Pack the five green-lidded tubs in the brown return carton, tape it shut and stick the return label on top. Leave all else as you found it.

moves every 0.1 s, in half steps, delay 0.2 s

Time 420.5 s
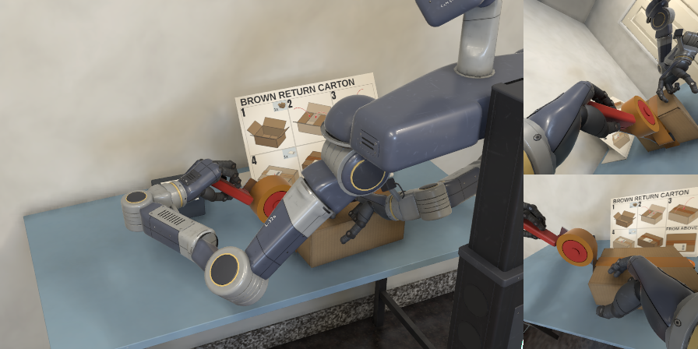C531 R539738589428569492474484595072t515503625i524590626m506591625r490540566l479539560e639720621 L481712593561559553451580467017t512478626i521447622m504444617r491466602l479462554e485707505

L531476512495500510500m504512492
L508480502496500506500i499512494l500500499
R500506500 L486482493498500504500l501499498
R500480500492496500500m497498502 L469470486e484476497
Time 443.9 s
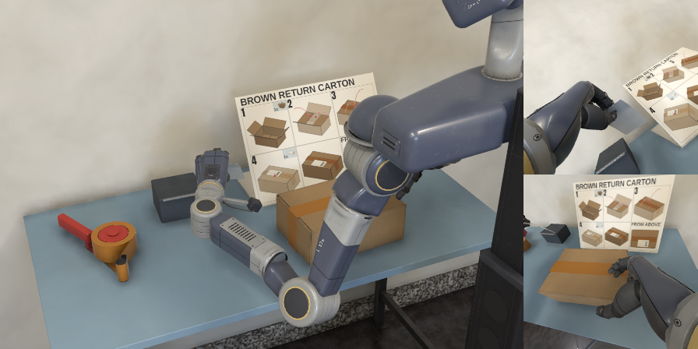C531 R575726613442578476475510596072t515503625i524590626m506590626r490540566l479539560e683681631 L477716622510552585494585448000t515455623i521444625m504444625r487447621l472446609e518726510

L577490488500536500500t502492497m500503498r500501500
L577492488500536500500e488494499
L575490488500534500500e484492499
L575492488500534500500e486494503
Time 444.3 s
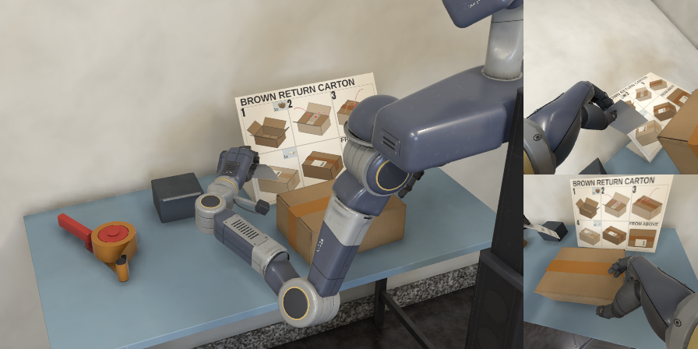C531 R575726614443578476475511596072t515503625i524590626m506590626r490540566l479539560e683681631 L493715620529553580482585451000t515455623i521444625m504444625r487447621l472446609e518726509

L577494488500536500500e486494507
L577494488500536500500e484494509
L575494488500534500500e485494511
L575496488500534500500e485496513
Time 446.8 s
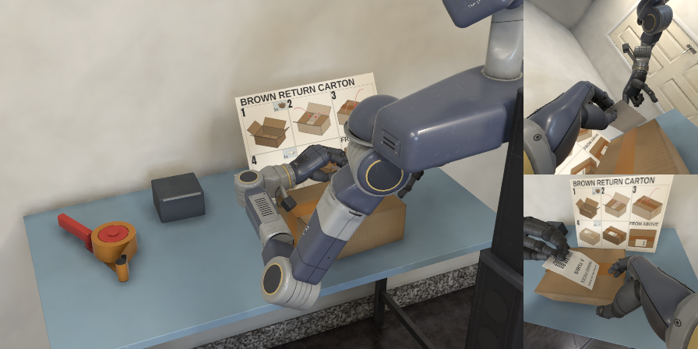C531 R575726614443578476475511596072t515503625i524590626m506590626r490540566l479539560e682681631 L544719612577553535452585478000t516455623i522444625m504444625r487449621l472446609e510723519

R457506486 L484530495495500512500
R449508485 L484526493493500516500
R449510485500498500500 L487522491491500521500
R459520484e444526509 L492516492489500525500
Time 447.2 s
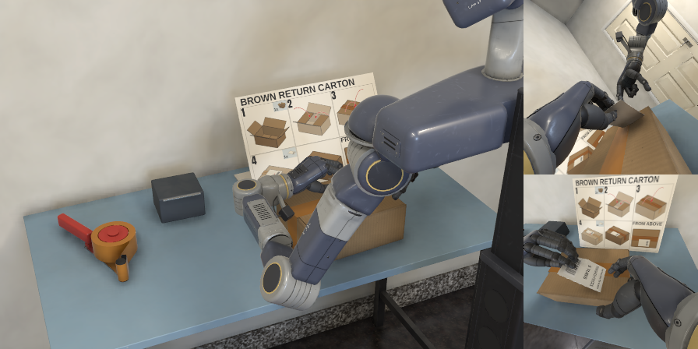C531 R570727612443578476475511596072t515503625i524590626m506590626r490540566l479539560e676685634 L542726613574558535447581475000t516455623i522444625m504444625r487449621l472446609e509723519

R471532486e460524502 L494512494489500525500
R483532491e482520495 L498506496493500516500
R496528496e498514492
R502518500e504506496
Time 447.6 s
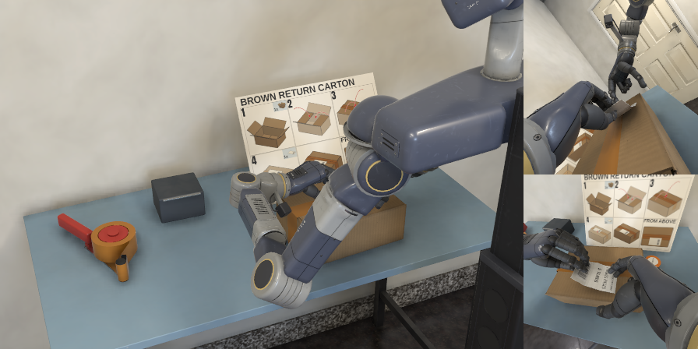C531 R560732609443578476474511596072t515503625i524590626m506590626r490540566l479539560e664692636 L539731611563572529434569469000t516455623i522444625m504444625r487449621l472446609e504720518

R504512500m500501500
hold
R502508498
Rm497503501
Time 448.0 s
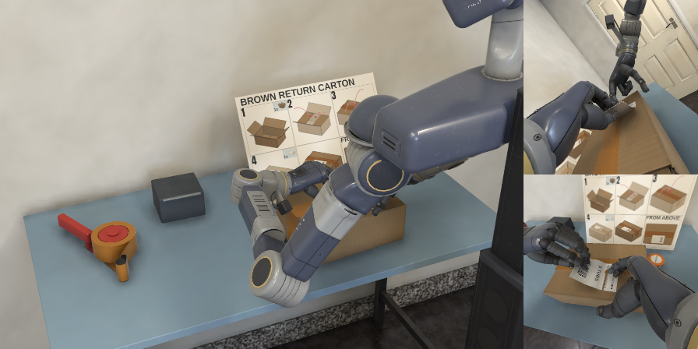C531 R559735609442578476473510596071t515503625i524590626m508589625r490540566l479539560e663694635 L539731611561574529433567469000t516455623i521444625m504443625r487449621l472446609e504719517

hold
Lt501494498i499506498
Rm496504501 Lt500498499i500502499m500501499
Lt500501500i500499500m500499500r500499500l500499500
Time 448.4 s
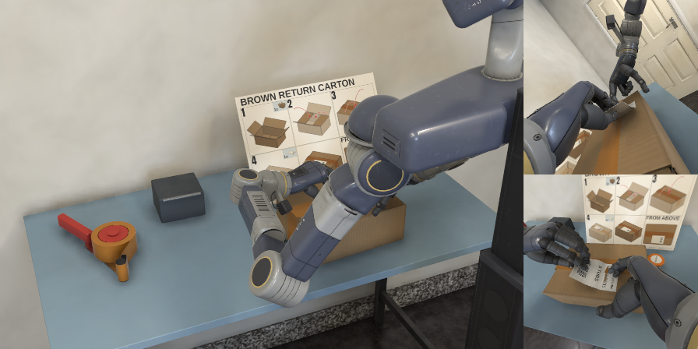C531 R559735609442578477474509596071t515503625i524590626m508589625r490540566l479539560e663694634 L539731611561574529433567469000t516455623i521444625m504443625r487449621l472446609e504719517

Lt500502500i500498500m500497500r500497500l500497500
Rm496504502 Lt500503500i500496500m500496500r500496500l500496500
Lt500504500i500495500m500495500r500495500l500495500
Lt500517500i500488500m500489500r500485500l500489500
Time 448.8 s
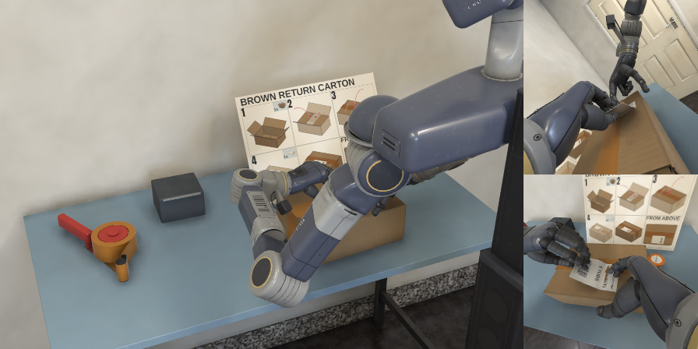C531 R559735609442578477473509596071t515503625i524590626m507589625r490540566l479539560e663694634 L539731611561574529433567469000t515457623i521443625m504442625r487448621l472445609e504719517

Lt500520500i500491500m500492500
Rm496505501 Lt500519500m500495501r500490500l500490500
Rm495505501 L498498498t500513500l501494500
hold
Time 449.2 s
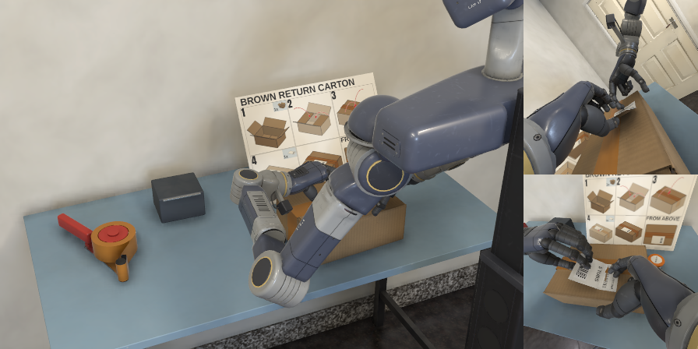C531 R559735609442578477473509596071t515503625i524590626m507589625r490540566l479539560e663694634 L539731611561574528433567469024t515472624i521433625m504432625r487434621l472434609e504719518

Rm495506501 Lt500504500i500499501
Lt500495501
Lt500493500
L500500498t500493500
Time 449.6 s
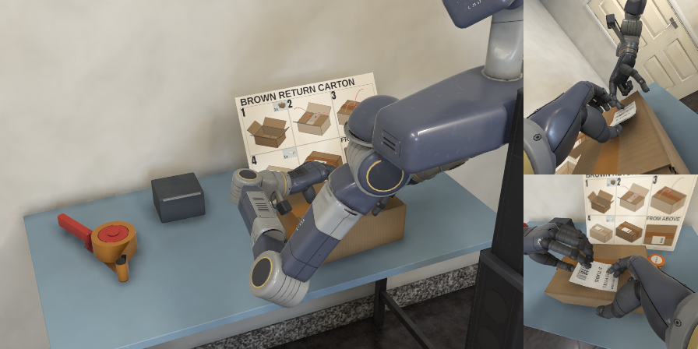C531 R559735609442578477473509596072t515503625i524590626m506590625r490540566l479539560e663694635 L538731611561574529433567469038t515484624i521431625m504431626r487431621l473429609e504719517

L483498491498500502500
L467496484498500504500
Rm496506501 L459494480e483486489
L459490480e483484489
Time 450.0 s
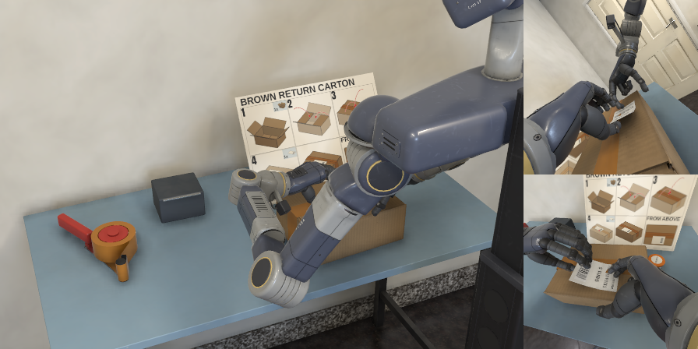C531 R559735609442578477473509596072t515503625i524590626m506590625r490540566l479539560e663694635 L537731610560575528432566468030t515476624i521431626m504431626r487431621l473429609e503719517

L459470480502500496500e485486491
R504508500m497506501 L459450480503500490500e486486493
R500494500 L459438480505500486500e486486495
R494482496 L461438480507500486500e486486497
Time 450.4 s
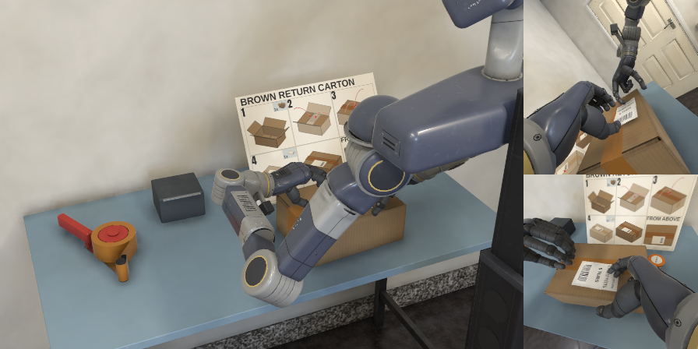C531 R559735609442578477473509596072t515503625i524590626m506590625r490540566l479539560e663694635 L527727606560574529433567468030t515476624i521431626m504431626r487431621l473429609e500716514

R471482486 L475460487505500490500
R455494476m502497500
R465512480m503495499 L502498498
R483522491e480510497
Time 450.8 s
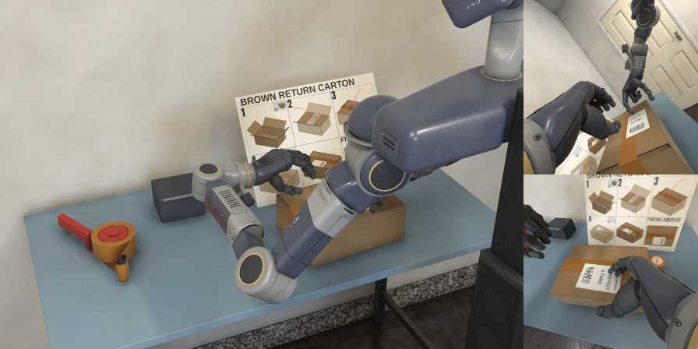C531 R556732608443578476474510596075t515503625i524590626m503596626r490540566l479539560e658694636 L520715602567567532439574471030t515476624i521431626m504431626r487431621l473429609e498713513

R498518496
hold
R498494496
R490480493
